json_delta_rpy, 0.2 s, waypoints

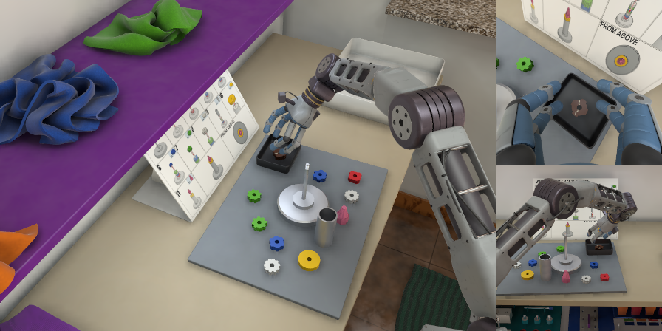R 792 -577 923, 55 25 -80, 40 -92 0, 54, tips 18 -35 147, 18 35 147, -18 35 147, -18 -35 147. Base. Camera 669 422 1821, 14 -69 -71, -98 -19 -1

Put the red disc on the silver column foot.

{"arm": {"position": {"x": -5.3, "y": 1.7, "z": -0.6}, "rotation": {"roll": 0.0, "pitch": 0.0, "yaw": 0.5}, "grip": 0.47, "thumb": {"thumb_x": 0.0, "thumb_y": -3.5, "thumb_z": 0.0}, "index": {"index_x": 0.0, "index_y": 3.6, "index_z": 0.0}, "middle": {"middle_x": 0.0, "middle_y": 3.5, "middle_z": 0.0}, "ring": {"ring_x": 0.0, "ring_y": -3.0, "ring_z": 0.0}}, "base": {"forward": 0.1, "left": 0.1, "turn_left": 0.0}}
